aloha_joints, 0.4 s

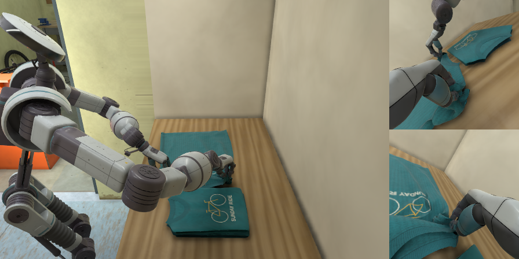R joints 89 58 -92 95 42 -23 42, 807 -277 61, 25 10 -96, 88 38 27, 0, tips 23 53 151, 29 73 154, 6 71 153. L joints 70 32 -84 123 16 -66 57, 524 -107 38, 11 -9 -99, -79 60 -14, 0, tips 23 -53 151, 29 -74 154, 7 -71 153. Torso joints 499. Base. Camera 163 -1316 994, 36 80 -48, 91 -42 -1
[1.215, 0.566, -1.474, 2.151, 0.272, -1.159, 1.000, 0.00, 0.023, -0.053, 0.151, 0.029, -0.074, 0.154, 0.007, -0.071, 0.153, 1.546, 1.011, -1.607, 1.650, 0.728, -0.400, 0.731, 0.00, 0.023, 0.053, 0.151, 0.029, 0.073, 0.154, 0.006, 0.071, 0.153, 0.499, 0.000, 0.000, 0.000]

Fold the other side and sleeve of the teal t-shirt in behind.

[1.228, 0.459, -1.496, 2.112, 0.308, -1.257, 1.014, 0.00, 0.025, -0.074, 0.141, 0.029, -0.054, 0.146, 0.006, -0.065, 0.150, 1.597, 1.090, -1.670, 1.681, 0.801, -0.350, 0.674, 0.00, 0.025, 0.075, 0.141, 0.029, 0.055, 0.147, 0.006, 0.064, 0.150, 0.498, 0.000, 0.000, 0.000]
